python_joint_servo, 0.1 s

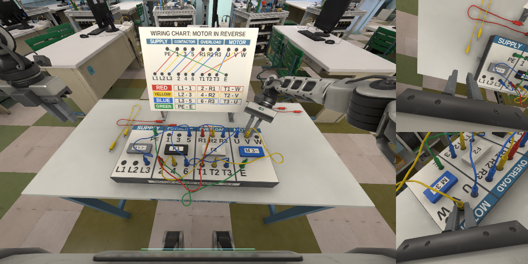R joints 82 29 -112 47 -45 93 48, 469 -211 69, -52 39 -76, 61 80 0, 12. L joints 65 72 -52 101 -94 106 -154, 409 399 214, -1 0 -100, 0 -100 0, 21. Torso joints 427. Base. Head 0 50. Camera 117 0 496, 64 0 -77, 0 -100 0
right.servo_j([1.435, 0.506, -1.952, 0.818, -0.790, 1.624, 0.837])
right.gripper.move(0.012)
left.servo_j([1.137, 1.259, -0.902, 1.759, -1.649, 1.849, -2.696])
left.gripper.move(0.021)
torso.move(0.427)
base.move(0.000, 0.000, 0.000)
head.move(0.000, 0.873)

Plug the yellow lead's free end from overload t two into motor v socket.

right.servo_j([1.435, 0.501, -1.951, 0.807, -0.789, 1.630, 0.835])
right.gripper.move(0.022)
left.servo_j([1.137, 1.259, -0.902, 1.759, -1.650, 1.848, -2.697])
head.move(-0.003, 0.872)
